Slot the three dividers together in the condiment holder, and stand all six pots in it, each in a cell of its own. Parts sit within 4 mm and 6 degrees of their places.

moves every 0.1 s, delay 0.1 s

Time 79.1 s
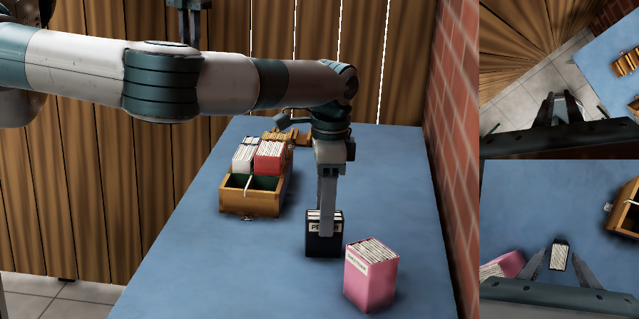C525 R541648499500600500503500600066e477565444 L464614683500600500579500439026e393506708

R499501500500501500470
hold
hold
hold
R499498500
R498486501
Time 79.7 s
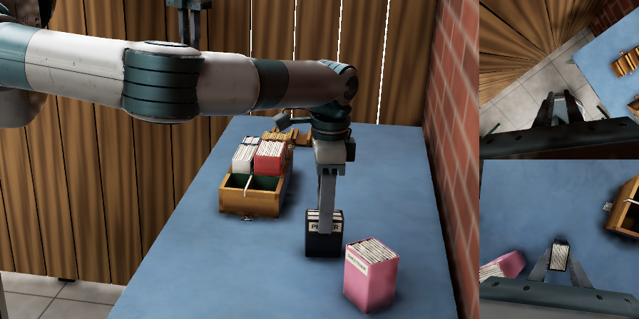C525 R541648499500600500503500600041e477565445 L464614683500600500579500439026e393506708

R495471504501497500500
R486457515501485500500
R474451529500471500500
R463458542500459500500
R456469550500453500500e505481510
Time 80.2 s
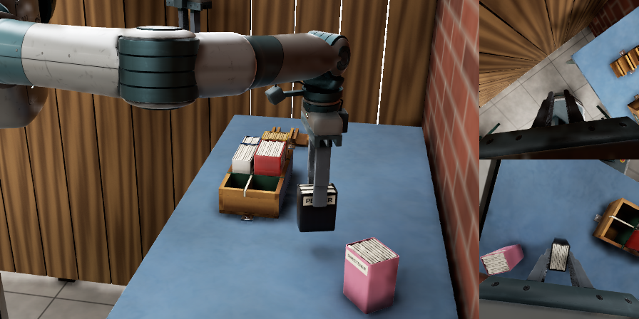C525 R534633506501600500478500598041e477558444 L464614683500600500579500439026e393506708

R453483554500450501500
R452492555500449501500
R451498555500449501500
R451500556501450501500
R452502554501454500500
